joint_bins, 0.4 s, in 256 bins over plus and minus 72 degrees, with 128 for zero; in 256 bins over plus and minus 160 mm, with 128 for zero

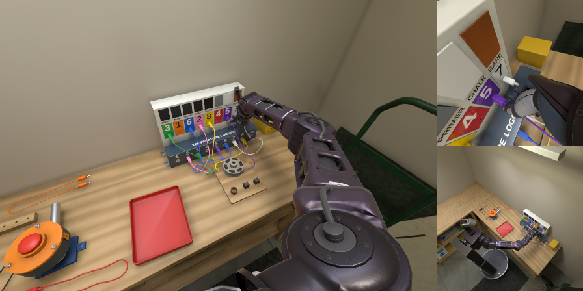R joints 59 58 -65 55 66 -49 111, 599 -470 130, 62 38 -69, -1 -87 -49, 0, tips 12 34 104, 13 48 106, 5 38 53, -9 35 48, -18 35 43. Torso joints 762. Base. Head -37 46. Camera 110 -25 638, 56 -43 -71, -60 -80 1

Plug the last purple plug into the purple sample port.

130 124 128 122 128 128 125 0 128 128 128 128 128 128 128 128 128 128 128 128 128 128 128 128 128 128 128 128 128
